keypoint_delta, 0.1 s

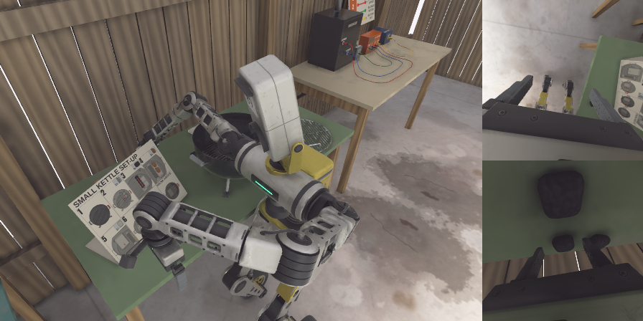R -503 993 1209, -45 83 33, -59 0 -81, 75. L -178 680 406, 0 100 0, -65 0 76, 110. Base. Camera 1773, 0 64 77, 100 0 0

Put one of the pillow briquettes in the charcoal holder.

R495517503500500500500500500 L500500500
